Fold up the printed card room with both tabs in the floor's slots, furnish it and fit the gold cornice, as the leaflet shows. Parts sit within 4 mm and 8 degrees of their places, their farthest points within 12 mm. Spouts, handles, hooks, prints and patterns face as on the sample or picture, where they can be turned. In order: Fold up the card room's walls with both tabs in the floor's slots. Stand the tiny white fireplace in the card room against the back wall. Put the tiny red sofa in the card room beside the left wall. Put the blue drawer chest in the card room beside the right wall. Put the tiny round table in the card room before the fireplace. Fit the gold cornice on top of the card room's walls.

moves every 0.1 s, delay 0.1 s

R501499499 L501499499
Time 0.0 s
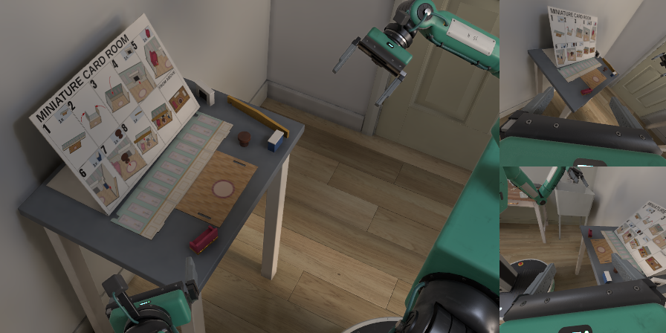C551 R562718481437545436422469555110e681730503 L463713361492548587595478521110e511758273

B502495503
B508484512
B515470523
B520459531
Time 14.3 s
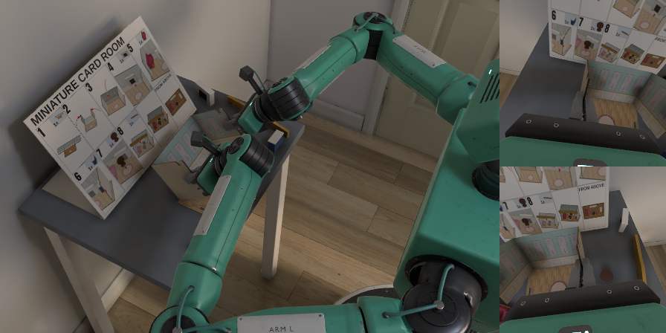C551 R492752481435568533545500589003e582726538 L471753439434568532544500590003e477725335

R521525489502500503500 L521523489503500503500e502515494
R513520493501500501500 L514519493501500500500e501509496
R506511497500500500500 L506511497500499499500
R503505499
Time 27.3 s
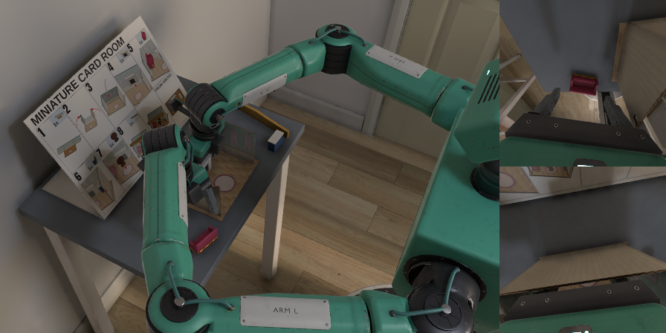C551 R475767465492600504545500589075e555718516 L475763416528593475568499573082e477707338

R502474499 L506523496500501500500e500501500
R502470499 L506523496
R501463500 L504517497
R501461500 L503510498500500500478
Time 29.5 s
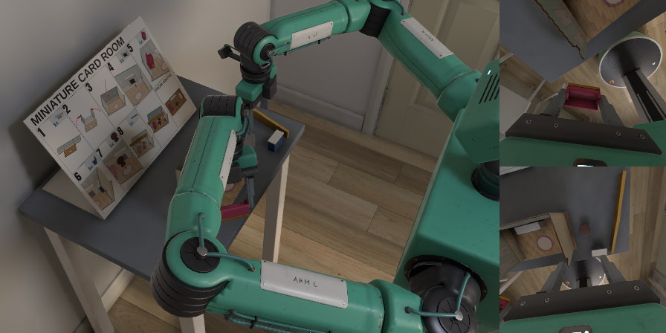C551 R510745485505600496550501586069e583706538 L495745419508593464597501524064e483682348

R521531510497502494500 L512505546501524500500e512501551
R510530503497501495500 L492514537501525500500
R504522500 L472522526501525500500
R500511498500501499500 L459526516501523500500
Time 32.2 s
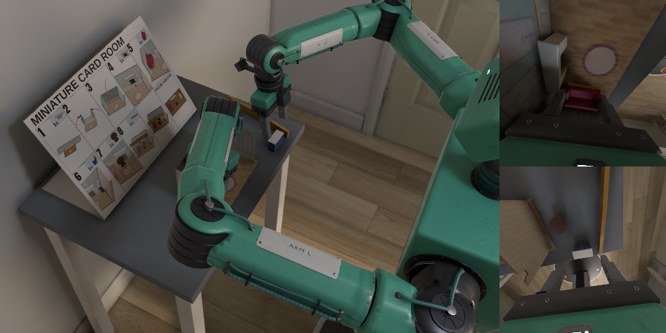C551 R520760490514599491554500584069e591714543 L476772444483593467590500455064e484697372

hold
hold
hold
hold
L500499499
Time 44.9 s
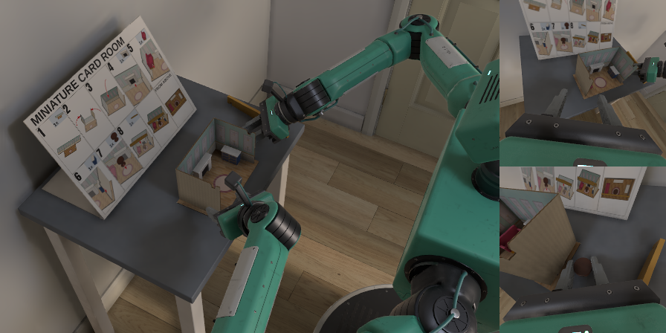C551 R498773491422562493491500600032e616734549 L488739416457562566583500556060e492701289

R519486491500505500500e504496501
R531490483501508500500e507500502
R536492476501510500500e500506499
R532493469500511500500e486511496
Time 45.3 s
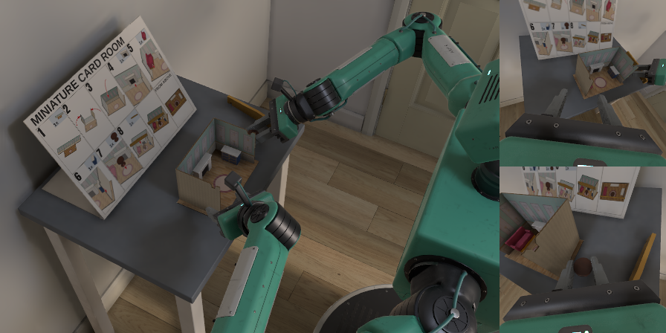C551 R507767487422562500500499600032e618734549 L488739416457562566583500556060e492701289

R515495461500511500500e459514490
R498497456500510500500e438517482
R485499454500509500500e428518474
R479499456500507500500e431515469
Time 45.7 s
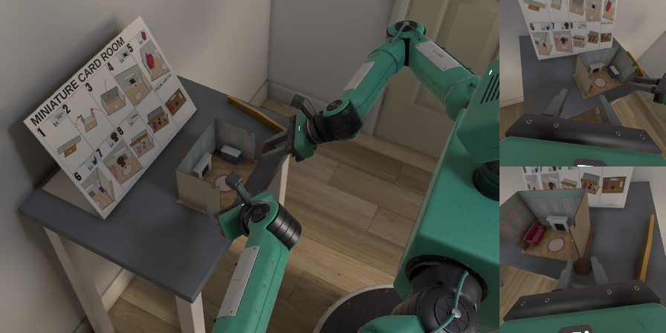C551 R511766470422562512515500599032e596740542 L488739416456562566583500556060e492701289

R473499460500506500500
R468499467500506500500
R463500484500505500500
R461499502
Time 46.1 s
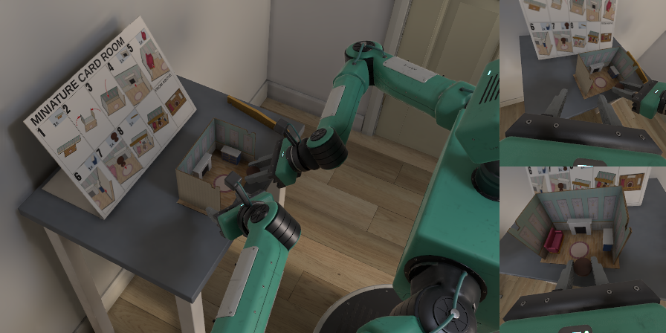C551 R501766456424562519523500597032e577744531 L488739415456562566583500556060e492701289

R468498511
R480498511e499494501
R491499506
hold
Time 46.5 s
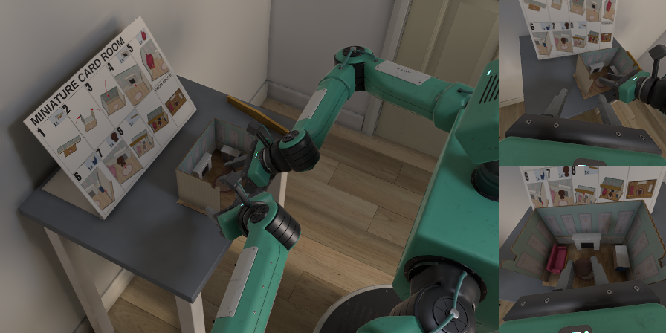C551 R488766457424562520525499597032e572743527 L488739416457562566583500556060e492701289

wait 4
R501499501
hold
R502499501
hold
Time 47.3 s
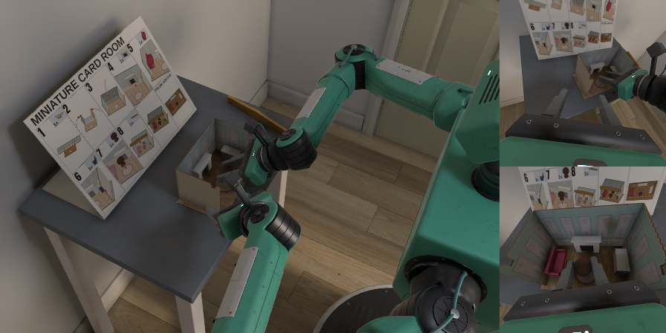C551 R487766458424562520525499597032e573743528 L488739415457562566583499556060e492701289

hold
R500504501
R498510502
R498512502500500501500
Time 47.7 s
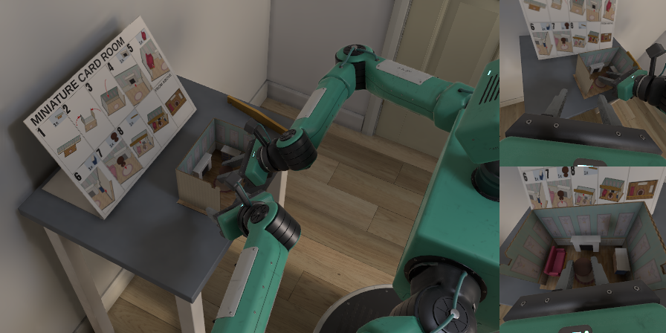C551 R487767458424562520525499597032e573743528 L488739415457562566583499556060e492701289

R499511501
R500508500
R501506500
hold
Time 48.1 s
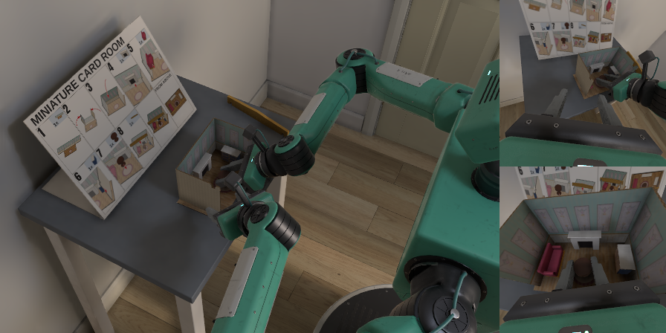C551 R486772459424561520525500597032e574746528 L488739415457562566583499556060e492701289

R501501501500500500511
hold
hold
hold
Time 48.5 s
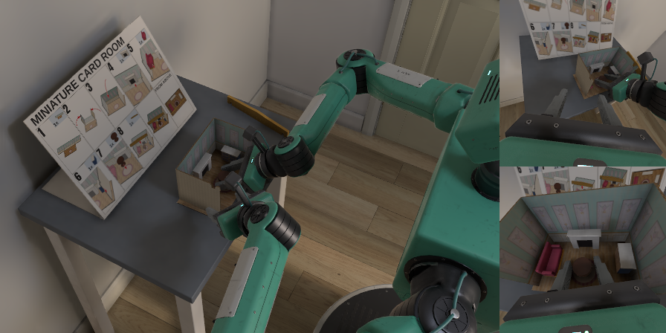C551 R486773459424561520525500597043e574746528 L488739415457562566583499556060e492701289

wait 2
R506492498
R512484496
R520480493500502500500
R528482491500504499500e495493499
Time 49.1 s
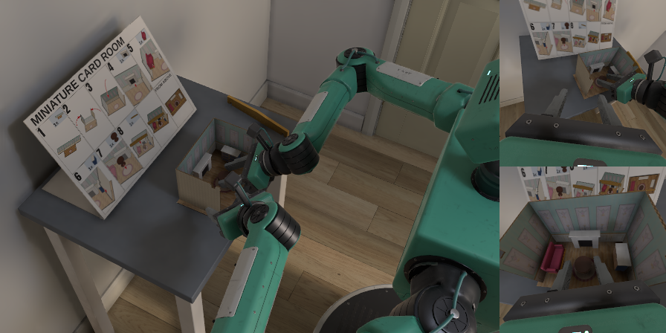C551 R489768458424561520525500597043e574745528 L488739415457562566583499556060e492701289

R537486496500506499500e498492501
R542489505499508499497e504483508
R539494522499510498500e516483517
R533497537499510498500e531489524
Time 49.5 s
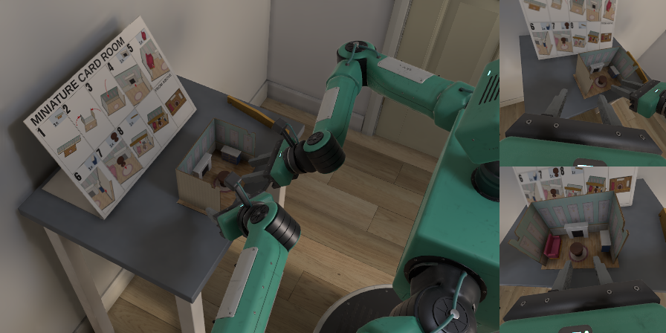C551 R504763458427562527534500594040e574741529 L488739415457562566583499555060e492701289

R529500546499509498500e542494526
R527499547500508499500e545494524
R524499547500509499500e546493523
R520500549499509498500
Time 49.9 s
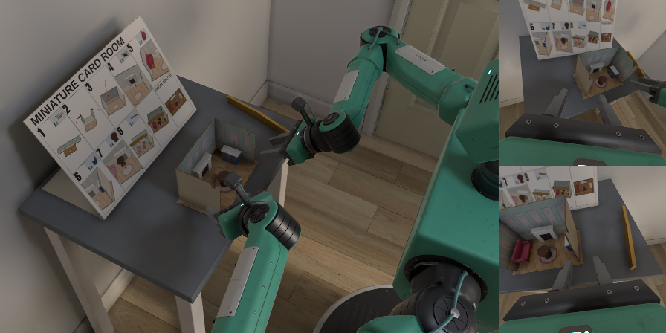C551 R517763480433564536548500588040e594736542 L488739416457562566583499555060e492701289

R510500550499509498500
R501500550500509499500
R491499549500509499500
R485499544500508499500e514493505
